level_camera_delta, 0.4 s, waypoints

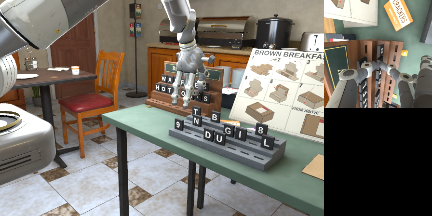R 146 231 1016, 28 92 27, -65 39 -65, 6, tips 0 -15 176, 30 117 164, 0 14 178, -30 110 168. Base. Camera 340, 0 29 96, 100 -1 0

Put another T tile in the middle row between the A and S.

R500502500500500500502t500498500i500501500m500502500r500500500 B500500500
